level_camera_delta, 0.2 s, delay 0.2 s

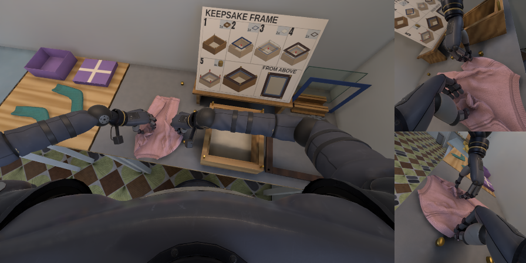R -75 661 292, -3 100 1, -91 -3 42, 0, tips 14 40 126, 22 49 125, 3 50 126, -12 47 121, -28 49 110. L -229 656 303, 0 100 0, -87 0 -50, 35, tips 15 -22 124, 21 -72 125, 4 -71 125, -13 -72 122, -27 -74 109. Base. Head 0 66. Camera 1467, 0 91 41, 100 0 0

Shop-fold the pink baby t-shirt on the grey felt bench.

Rt503520493i499493497m501494497r500500500l500500500 L493475504500501500501t500500500i500499500m500500500r500500499l500500500 B500500500 E501500
